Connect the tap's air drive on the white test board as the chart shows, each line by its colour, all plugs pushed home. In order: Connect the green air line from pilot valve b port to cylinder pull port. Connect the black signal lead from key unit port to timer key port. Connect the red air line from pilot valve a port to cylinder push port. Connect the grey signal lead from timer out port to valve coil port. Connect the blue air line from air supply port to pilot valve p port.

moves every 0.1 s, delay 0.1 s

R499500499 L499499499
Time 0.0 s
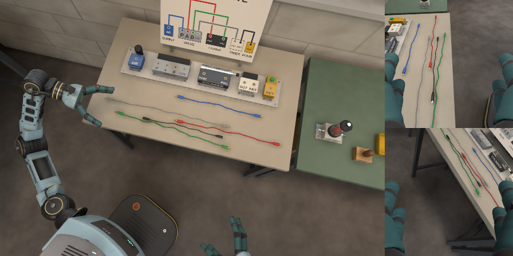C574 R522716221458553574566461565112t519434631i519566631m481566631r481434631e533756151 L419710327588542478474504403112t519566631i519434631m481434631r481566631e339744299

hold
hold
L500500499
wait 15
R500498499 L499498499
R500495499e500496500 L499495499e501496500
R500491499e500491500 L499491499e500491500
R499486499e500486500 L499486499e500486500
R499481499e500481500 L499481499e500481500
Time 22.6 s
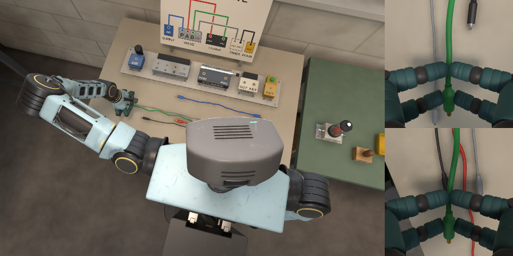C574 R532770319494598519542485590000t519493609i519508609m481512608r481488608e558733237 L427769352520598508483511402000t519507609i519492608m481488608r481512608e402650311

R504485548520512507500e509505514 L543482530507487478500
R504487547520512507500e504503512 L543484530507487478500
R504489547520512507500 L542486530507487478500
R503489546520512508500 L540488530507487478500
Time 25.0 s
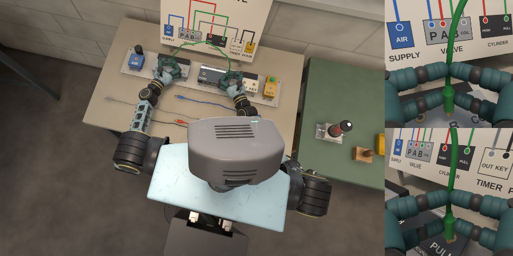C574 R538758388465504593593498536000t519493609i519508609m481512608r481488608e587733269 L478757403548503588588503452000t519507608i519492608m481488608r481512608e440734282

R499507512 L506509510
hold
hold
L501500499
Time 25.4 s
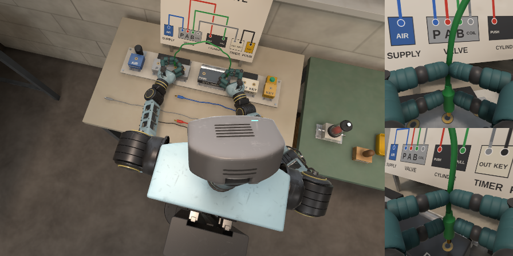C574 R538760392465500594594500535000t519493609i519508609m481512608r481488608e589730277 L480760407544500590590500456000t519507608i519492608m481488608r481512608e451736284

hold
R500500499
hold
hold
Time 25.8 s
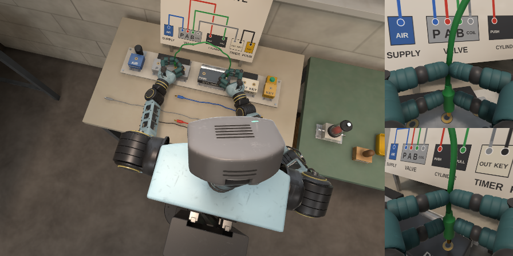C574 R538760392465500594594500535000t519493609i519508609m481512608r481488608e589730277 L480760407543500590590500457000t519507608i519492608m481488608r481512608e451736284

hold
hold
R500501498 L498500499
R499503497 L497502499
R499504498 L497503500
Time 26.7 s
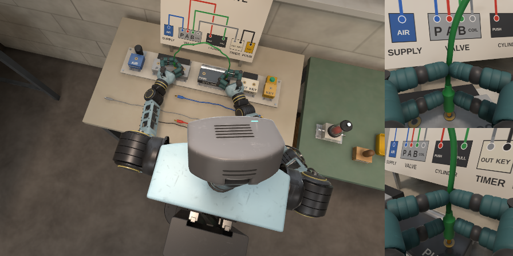C574 R538762392465500594594500535000t519493609i519508609m481512608r481488608e588729278 L479762407543500590590500457000t519507608i519492608m481488608r481512608e452736285

R500505499 L501505499
R500504499
R500502499
hold
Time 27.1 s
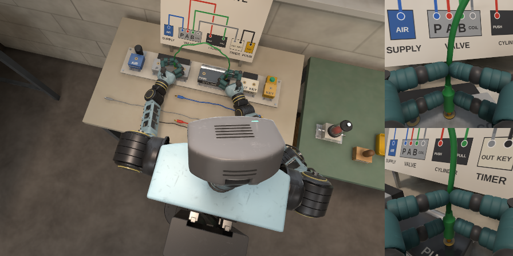C574 R538763392465500594594500535000t519493609i519508609m481512608r481488608e587729279 L479763407543500590590500457000t519507608i519492608m481488608r481512608e453736286

hold
hold
R500504499t500510492i500484486m500485488r500515488 L501504499t500490492i500515487m500515488r500485489
R500507499t500511490i500483484m500484486r500516486 L501507499t500489491i500516486m500516487r500484487
R500509499 L501509499
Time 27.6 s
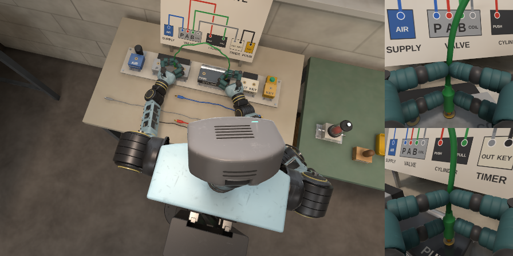C574 R538764392465500594594500535000t519494609i519508609m481512608r481488608e587729280 L479763407543500590590500457000t519507608i519492608m481488608r481512608e453736286

R500510499i500483484m500484486r500516486 L500510500i500516485m500517486
R500509499t500511491 L500510499
R500510499 L500511499
hold
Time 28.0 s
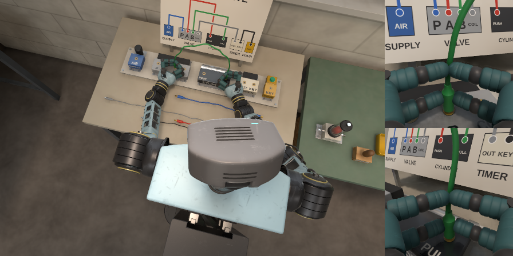C574 R538765392465499594594500535000t519494608i519508609m481512608r481489608e586728281 L480765407544500590590501456000t519507608i519493608m481488608r481511608e454736287

hold
R500503500 L500503500
R500499499 L500500499
L500499499
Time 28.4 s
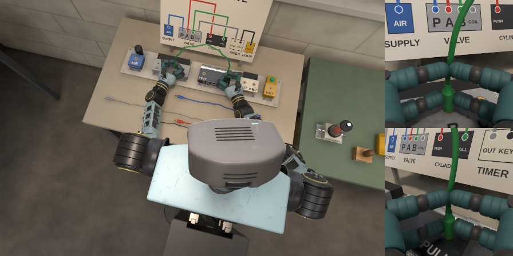C574 R538766392465500594594500535000t519494608i519508609m481512608r481489608e586728282 L480766407543500590590501457000t519507608i519493608m481488608r481511608e455736288

R501499499
hold
hold
hold
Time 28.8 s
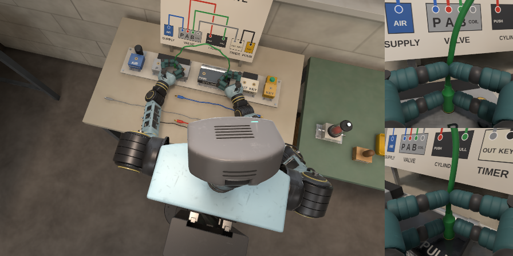C574 R538766392465500594594500535000t519494608i519508609m481512608r481489608e586729281 L480766407543500590590500457000t519507608i519493608m481488608r481511608e454736287

Rt500509492i500485486m500486488r500515488 Lt500491492i500514488m500515488r500486489
Rt500501497i500495494m500494495r500506495 Lt500499496i500504494m500507494r500494494
Rt500491500i500507499m500504500r500496500 L500500499t500509500i500492500m500497500r500505500
Rt500487501i500512500m500508501r500492501 Lt500511501i500488501m500493501r500508501
Rt500487502i500513501m500508501r500492501 Lt500513502i500487502m500492501r500509502
R500499499t500493501i500508501 Lt500507501i500492501
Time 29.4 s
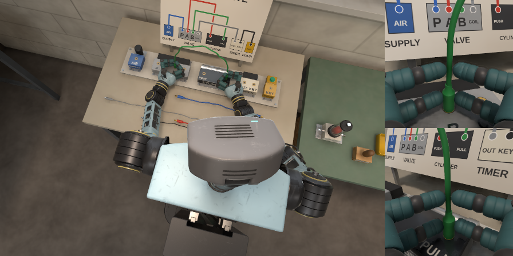C574 R538766392465500594594500535010t519486608i519512608m481515608r481485608e587729280 L479766407543500590590500457010t519513608i519488608m481485608r481515608e454736287

Rt500498500m500502500r500498500 Lt500503500i500497500m500497500r500502500
hold
R501499495t500501500i500499500 L498499495t500499500m500501500r500499500
R503498488 L495498489
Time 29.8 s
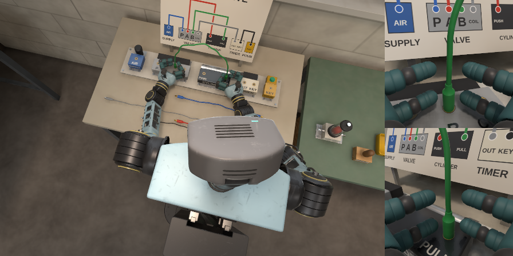C574 R538766392465500594594500535024t519480609i519520609m481520609r481480609e586729280 L480766407543500590590500457024t519520609i519480609m481480609r481520609e454736287

R506497479 L491496480
R507494469 L489493471e486500472
R505491460 L487491462
R501489452501500500500 L486488455
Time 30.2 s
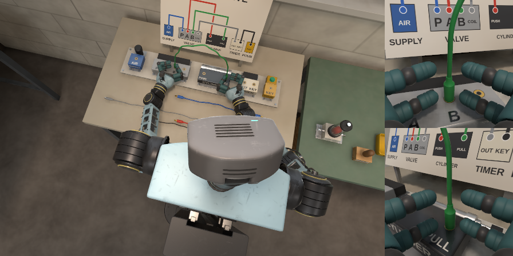C574 R539765387465501594594500535022t519481609i519519609m481520609r481480609e590731274 L477765402543501590590500457023t519519609i519480609m481481609r481519609e452736281

R498488450 L486487453
R495488453 L487488456
R495490464 L490491466
R496494478 L494494480
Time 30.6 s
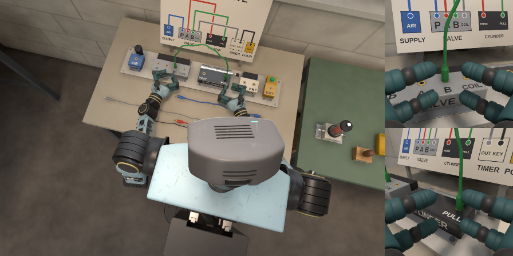C574 R539762372465501594594500535022t519481609i519519609m481520609r481480609e593734258 L473761388543501590590500457023t519519609i519480609m481481609r481519609e447735267

hold
hold
R500500499
hold
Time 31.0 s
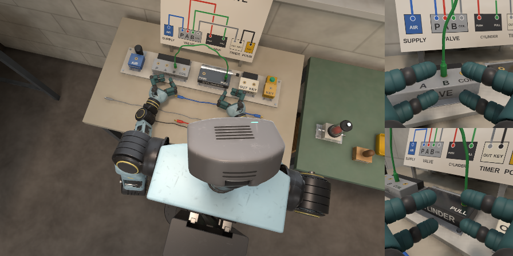C574 R538761367465500594594500535022t519481609i519519609m481520609r481480609e593734253 L471760383543500590590500457023t519519609i519480609m481481609r481519609e447733262

hold
hold
L500500498
R499499499
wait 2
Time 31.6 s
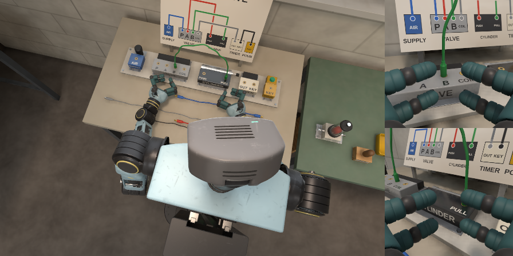C574 R538761367465500594594500535022t519481609i519519609m481520609r481480609e593734253 L471760383543500590590500457023t519519609i519480609m481481609r481519609e447733262

hold
R499498494499498499500i500499500r500501500 L497498494499503502500i500501500
R498497488497495497500i500499500m500499500 L495497489498506504500
R497496482494492495500i500500501 L492496483496510506500
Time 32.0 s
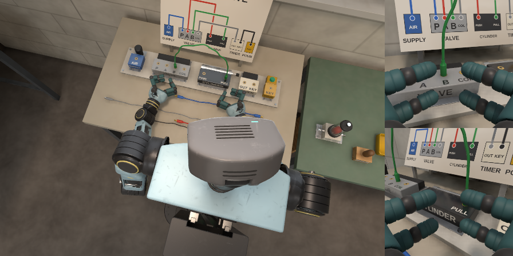C574 R538760367465500594594500535022t519481609i519519609m481520609r481480609e593734253 L471760383544501590590501456023t519519609i519480609m481481609r481519609e446733262

R496496479492489494500i500501500 L490496480495513507500e451482495
R495497477490486493500 L489497478494516509500
R494497476489484492500 L488498477493518511500
R495498476489483491500 L488498478492520512500
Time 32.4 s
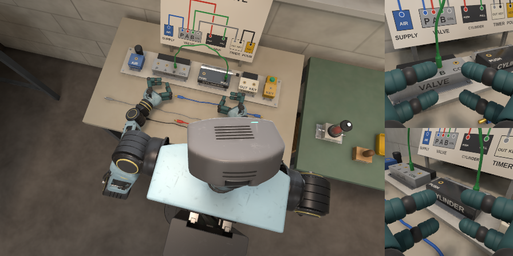C574 R536760359453512588588498547022t519481609i519519609m481519609r481481609e597733248 L468759376556510582582505443022t519519609i519481609m481481609r481519609e432728260

R495498476489483491500 L489498478491520512500
R496499477488482491500 L489499479491520512500
R496499478488482491500 L490500480491521512500
R496500479488482491500 L490501481491521512500
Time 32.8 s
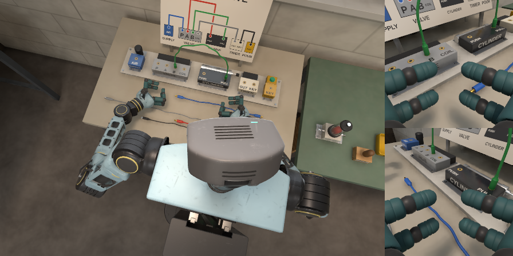C574 R534760352440528575577496563023t519481609i519520609m481519609r481481609e603730245 L464759369570526566567509426022t519519609i519481609m481481609r481519609e415718262

R496501480488482491500 L490501482491521512500
R495502481488482491500 L489501483492520512500
R495502481488482491500 L489502483492520512500
R496502482487483491500 L490502483492520512500
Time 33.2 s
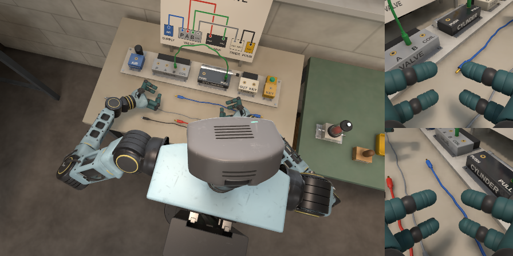C574 R532761345431543558563498577023t519481609i519520609m481519609r481481609e611726249 L461760363579542546547509412022t519519609i519481609m481481609r481519609e404707268

R496502482488483490500 L491503483492520513500e481470528
R495503482488486487500 L491503484493518515500
R495503482490489484500 L492503484495515518500
R495504482491491481500 L492503483497512521500
